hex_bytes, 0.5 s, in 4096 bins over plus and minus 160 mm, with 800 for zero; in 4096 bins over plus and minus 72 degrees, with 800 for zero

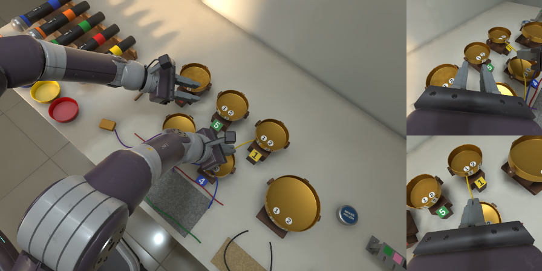R 136 660 246, 68 70 24, 34 0 -94, 2. L 33 607 397, 88 47 10, -1 22 -98, 30. Camera 749, 9 91 40, 100 -10 0

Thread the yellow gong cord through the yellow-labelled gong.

85D7F3858800800800FFA800800800800800800AEC
